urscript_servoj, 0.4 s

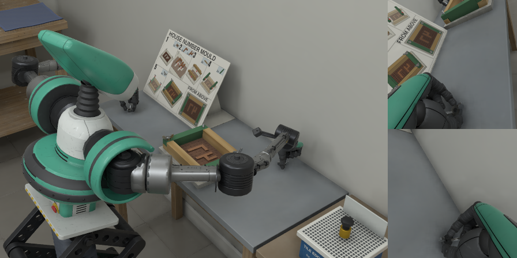R joints 100 40 -98 65 100 -42 -12, 700 -204 16, 3 2 -100, 84 55 3, 6, tips 15 30 125, 16 59 125, 7 44 72, -10 40 63, -21 39 57. L joints 92 96 -92 96 126 -58 -67, 441 450 16, 2 -2 -100, -60 80 -3, 8, tips 15 -31 124, 15 -64 126, 7 -44 74, -10 -41 66, -21 -39 60. Torso joints 182. Base. Camera -400 -1174 1089, 49 68 -55, 81 -59 0
servoj([1.7381, 0.6998, -1.7163, 1.1368, 1.7493, -0.7379, -0.2111]) # right
rq_move(239) # right
set_thumb([0.015, 0.030, 0.125]) # right
set_index([0.016, 0.059, 0.125]) # right
set_middle([0.007, 0.044, 0.072]) # right
set_ring([-0.010, 0.040, 0.063]) # right
set_little([-0.021, 0.039, 0.057]) # right
servoj([1.6095, 1.6816, -1.6054, 1.6761, 2.1935, -1.0185, -1.1692]) # left
rq_move(233) # left
set_thumb([0.015, -0.031, 0.124]) # left
set_index([0.015, -0.064, 0.126]) # left
set_middle([0.007, -0.044, 0.074]) # left
set_ring([-0.010, -0.041, 0.066]) # left
set_little([-0.021, -0.039, 0.060]) # left
set_torso([0.182])
set_base([0.000, 0.000, 0.0000])

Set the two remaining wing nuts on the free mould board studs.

servoj([1.7369, 0.7073, -1.6975, 1.1391, 1.7678, -0.7492, -0.2481]) # right
rq_move(255) # right
set_thumb([0.016, 0.044, 0.121]) # right
set_index([0.018, 0.047, 0.122]) # right
set_middle([0.007, 0.044, 0.067]) # right
set_ring([-0.010, 0.040, 0.059]) # right
set_little([-0.020, 0.040, 0.054]) # right
servoj([1.6148, 1.6888, -1.5917, 1.6856, 2.1844, -1.0274, -1.1463]) # left
rq_move(255) # left
set_thumb([0.015, -0.042, 0.121]) # left
set_index([0.016, -0.053, 0.122]) # left
set_middle([0.007, -0.044, 0.069]) # left
set_ring([-0.010, -0.041, 0.061]) # left
set_little([-0.021, -0.039, 0.057]) # left
set_base([0.000, 0.000, -0.0002])
